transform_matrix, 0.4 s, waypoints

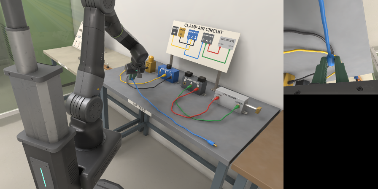R 524 -28 83, 41 35 -84, -65 76 0, 14. Base. Camera -554 -466 603, 83 28 -48, 34 -94 4
matrix: -0.639 -0.654 0.406 0.524 -0.551 0.757 0.352 -0.028 -0.537 0.002 -0.843 0.083; gripper: 0.014
base: 0.000 0.000 0.000

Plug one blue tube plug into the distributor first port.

matrix: -0.813 -0.254 0.525 0.588 -0.214 0.967 0.136 -0.054 -0.542 -0.002 -0.840 0.081; gripper: 0.000
